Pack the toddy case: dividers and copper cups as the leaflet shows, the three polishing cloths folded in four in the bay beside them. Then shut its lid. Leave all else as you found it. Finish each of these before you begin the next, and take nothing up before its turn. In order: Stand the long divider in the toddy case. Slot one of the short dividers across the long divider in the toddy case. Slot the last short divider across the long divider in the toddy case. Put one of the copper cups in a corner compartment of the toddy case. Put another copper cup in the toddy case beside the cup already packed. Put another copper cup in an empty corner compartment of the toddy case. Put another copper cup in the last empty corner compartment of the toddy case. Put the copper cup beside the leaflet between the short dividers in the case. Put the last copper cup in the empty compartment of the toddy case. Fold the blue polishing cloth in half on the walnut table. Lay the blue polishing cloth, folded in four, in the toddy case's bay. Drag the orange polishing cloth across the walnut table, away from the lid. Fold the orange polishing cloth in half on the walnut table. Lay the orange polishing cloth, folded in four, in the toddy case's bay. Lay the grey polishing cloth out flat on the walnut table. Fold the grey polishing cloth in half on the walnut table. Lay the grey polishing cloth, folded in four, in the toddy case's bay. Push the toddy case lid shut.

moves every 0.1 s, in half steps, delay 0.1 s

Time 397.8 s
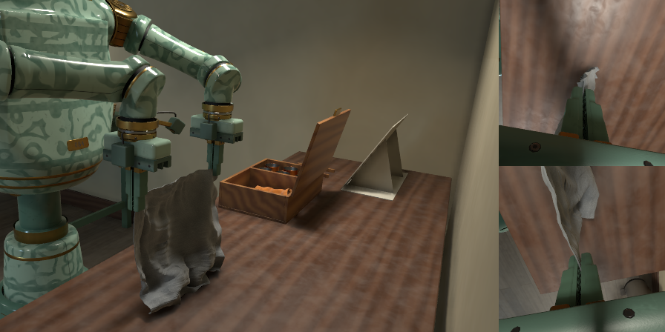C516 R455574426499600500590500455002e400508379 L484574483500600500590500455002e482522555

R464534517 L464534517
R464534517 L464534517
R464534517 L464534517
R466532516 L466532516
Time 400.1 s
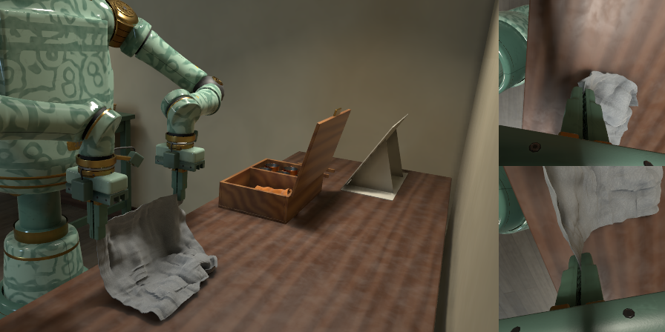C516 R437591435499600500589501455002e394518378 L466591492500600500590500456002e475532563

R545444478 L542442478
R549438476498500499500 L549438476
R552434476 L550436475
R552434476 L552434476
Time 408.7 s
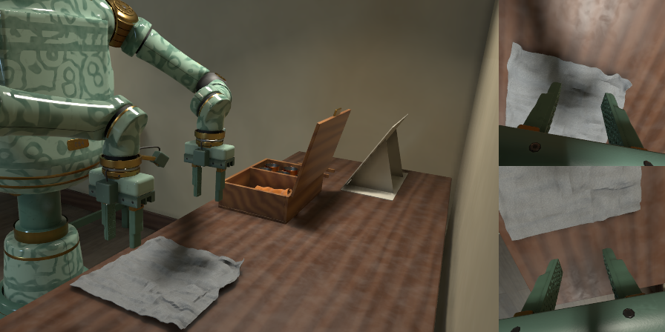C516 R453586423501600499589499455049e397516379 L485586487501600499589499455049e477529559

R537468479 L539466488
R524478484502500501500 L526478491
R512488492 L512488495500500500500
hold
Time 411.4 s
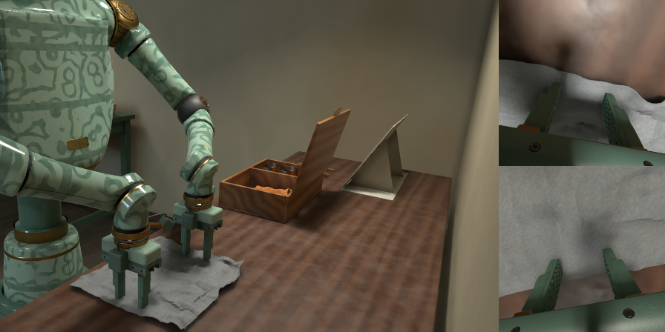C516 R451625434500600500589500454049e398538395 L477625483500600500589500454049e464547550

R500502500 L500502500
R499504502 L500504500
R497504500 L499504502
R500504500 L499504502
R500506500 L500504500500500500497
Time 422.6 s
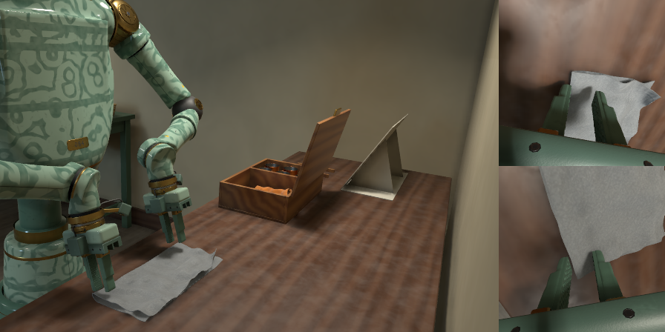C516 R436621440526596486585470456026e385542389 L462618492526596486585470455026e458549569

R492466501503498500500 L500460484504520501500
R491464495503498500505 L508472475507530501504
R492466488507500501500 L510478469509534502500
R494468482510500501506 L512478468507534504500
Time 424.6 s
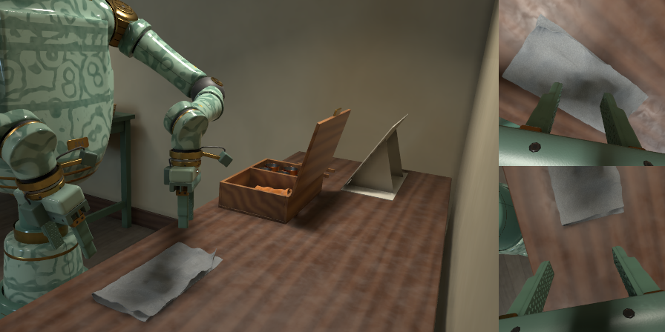C516 R431589416520594528589494455070e360513366 L473594463503600493488494401046e476532538

R495468475512500502500 L513478472507534501500
R496470473513498500503 L513478472507534501503
R497474476512498502500 L509482477506530502500
R496476480512498502500 L507484480504526501500
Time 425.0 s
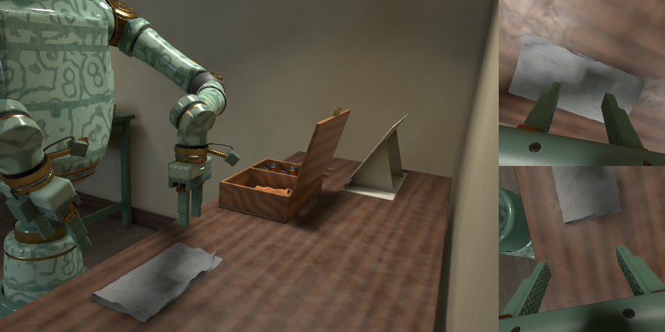C516 R430583411519591536589499455078e356509365 L476590457501600498464498407049e476528530

R498482487 L507488485503520500500
R499488492504500501500 L505490491502512501500
R498494496 L501496496502506501500
hold
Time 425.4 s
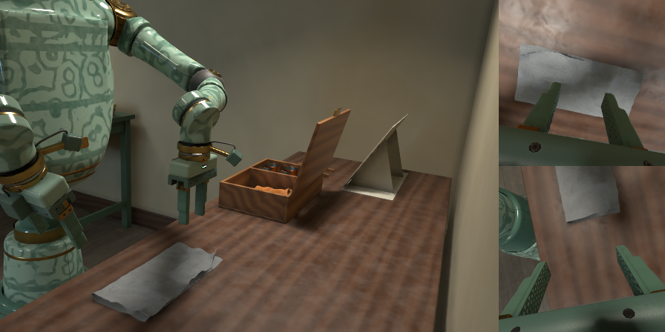C516 R430580409518590540590501456078e354508365 L477588454500600500455500411049e476527527

L500500500
hold
L499500502
L492512504
L484526507
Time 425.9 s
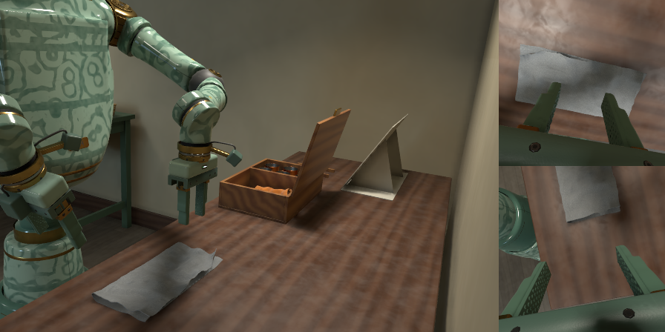C516 R430580409518590540590502456078e354508365 L477589455500600500455500411049e475527527

L472544511
L464556514
L456568518
L455574519
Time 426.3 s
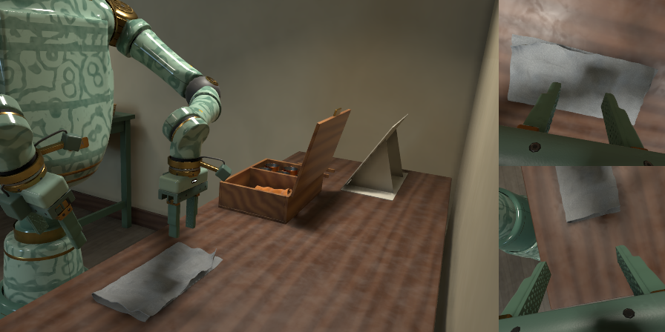C516 R430580409518590540590502456078e354508365 L471599457500600500455500411049e473532528

L459580518
L466580513498500499500
L478574507
L492564504
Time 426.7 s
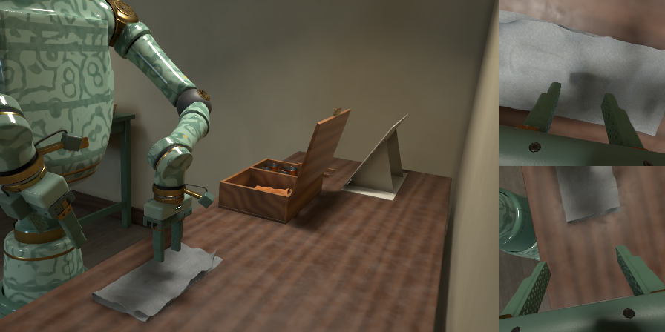C516 R430580409518590540590502456078e354508365 L463617460500600500455500411049e466542530

L499550502
L500534500
L499516502
hold
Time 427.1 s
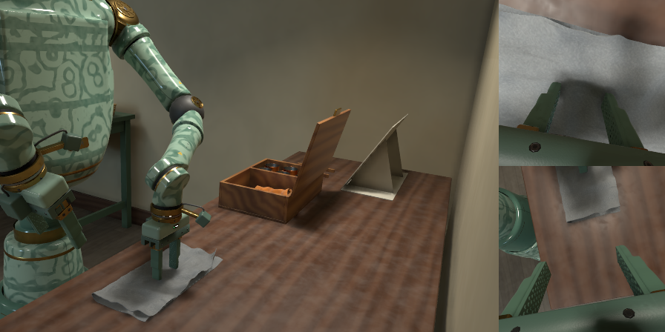C516 R430580409518590540590502456078e354508365 L462625460500600500454500411049e463545528

hold
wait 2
L500502500
L500504500
L498506499
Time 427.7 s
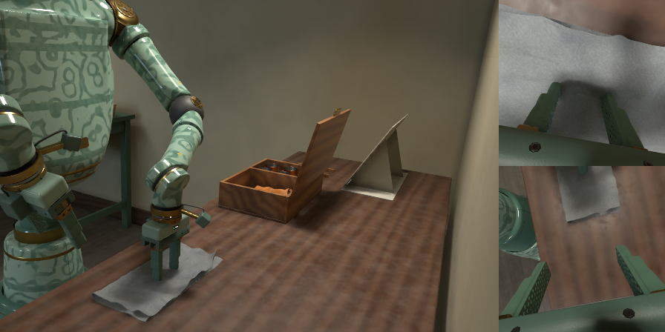C516 R430580409518590540590502456078e354508365 L463625460500600500454500411049e462545528

L500506500
L499506502
L499504502
L499504502
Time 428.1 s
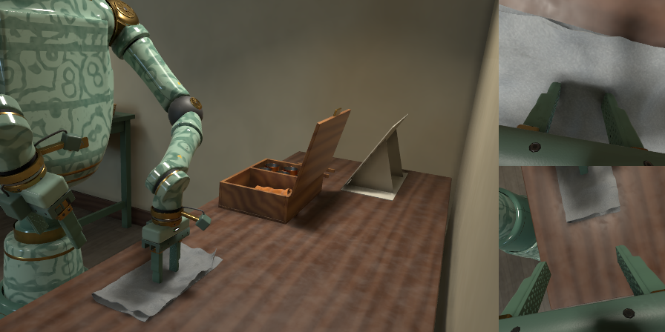C516 R430580409518590540590502456078e354508365 L463626460500600500454500411049e462545528

L499506502
hold
L499504502
hold
L499504502500498500493
hold
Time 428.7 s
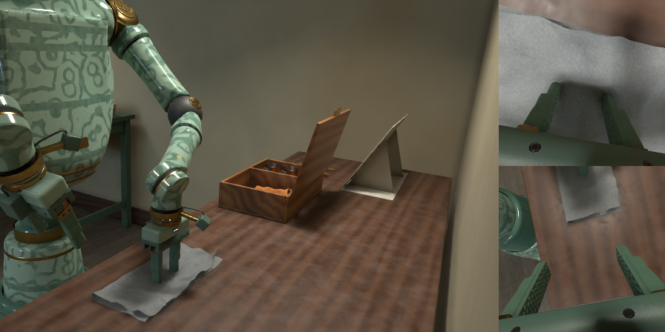C516 R430580409518590540590502456078e354508365 L463626460501600500455500411044e462545528

L499504502499500502490
hold
L499506502500500500509
L500504500500500500500
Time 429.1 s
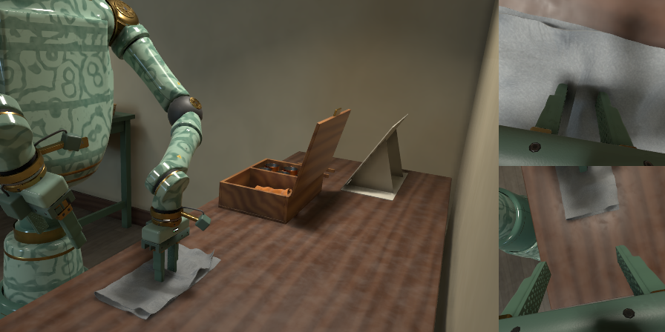C516 R430580409518590540590501456078e354508365 L462626460500600500455500411043e462545528

hold
hold
L500504503499500502493
hold
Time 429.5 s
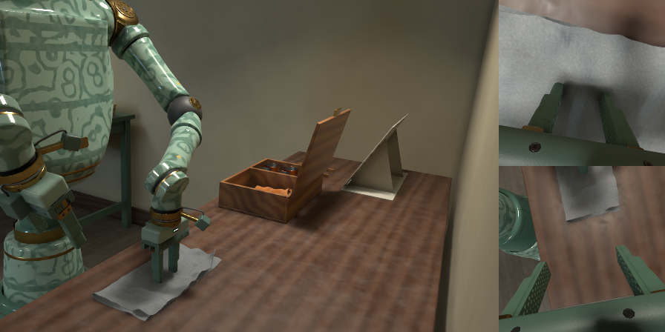C516 R430580409518590540590501456078e354508365 L463626460500600500455500411037e462545528

L499506502
hold
L499504502500500500494
hold
L498504499500500500494
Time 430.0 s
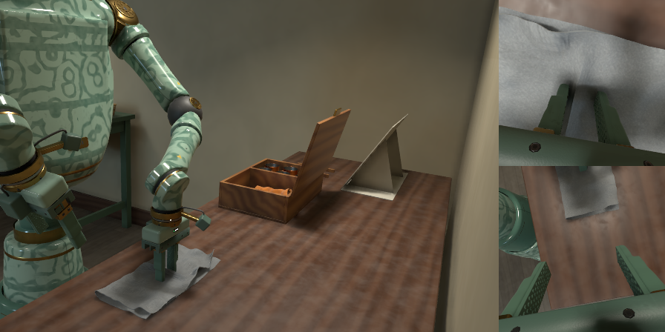C516 R430580409518590540590501456078e354508365 L463626460500600500455500411031e462545528

hold
L499506502499500502493
hold
L499504502500500500494
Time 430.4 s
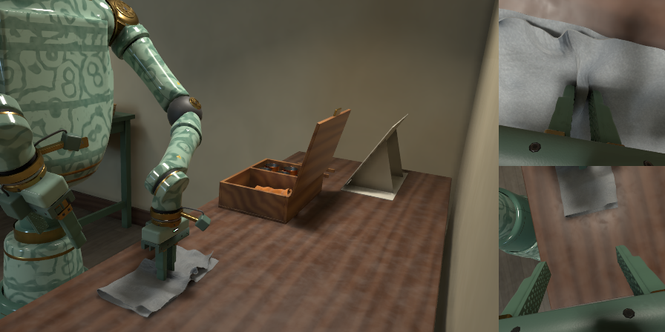C516 R430580409518590540590501456078e354508365 L463626460500600500455500411018e462545528

hold
L499504502500500500493
L499506502499500502493
L499504502499500502495
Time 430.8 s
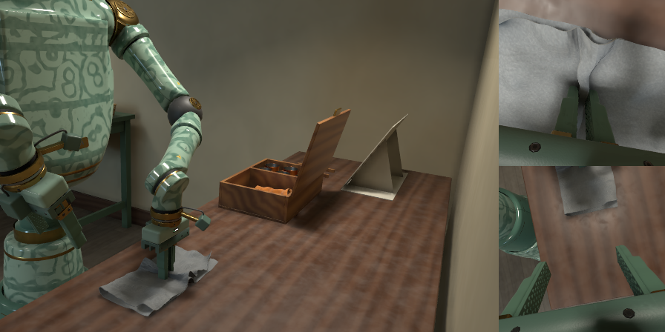C516 R430580409518590540590502456078e354508365 L463626460500600500455500411010e462545528

L499504502500500500495
L500506500500500500495
hold
hold
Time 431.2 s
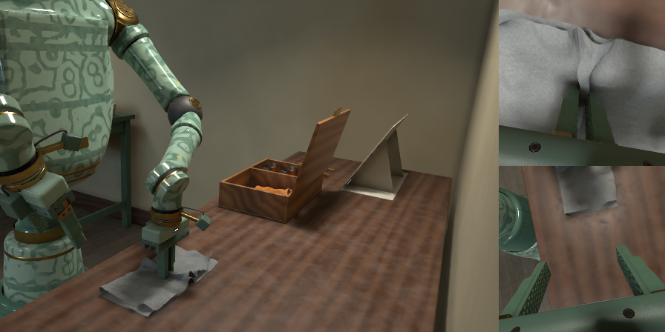C516 R430580409518590540590501456078e354508365 L463626460500600500455500411009e462545528

hold
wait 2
L500494500
L499486502
L499472502
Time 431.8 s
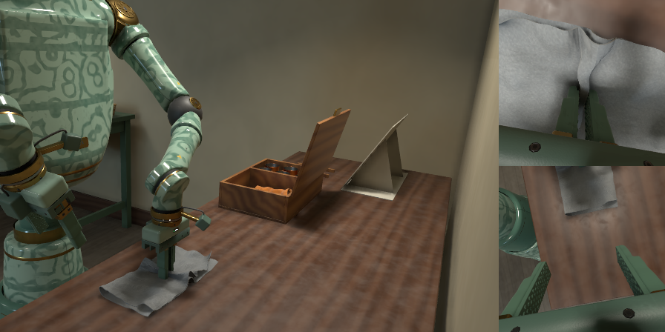C516 R430580409518590540590502456078e354508365 L463625460500600500455500411009e462545528

L499460502
L498452499
L498448499
L500446500
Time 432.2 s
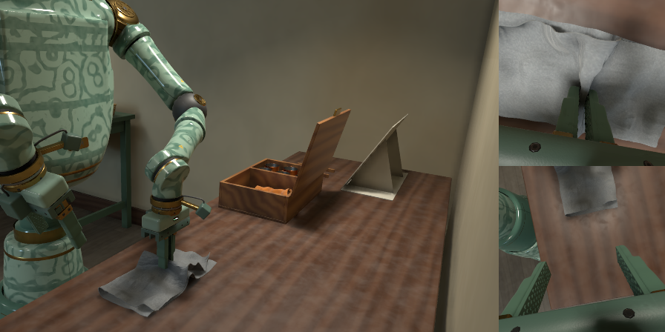C516 R430580409518590540590501456078e354508365 L462617460500600500455500411009e466542530

L500444500
L499444502
L499446502
L499446502
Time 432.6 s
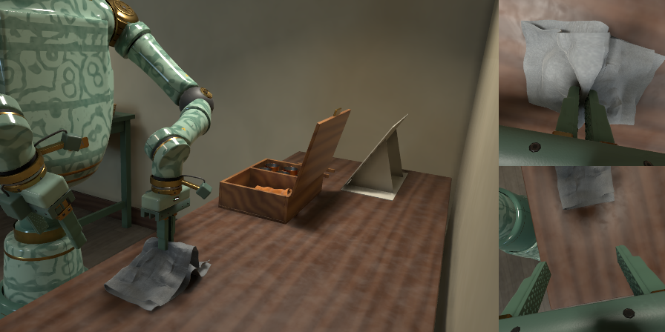C516 R430580409518590540590502456078e354508365 L462606460500600500455500411009e470537532

L500446500
L500446500
L499446502
L499446502
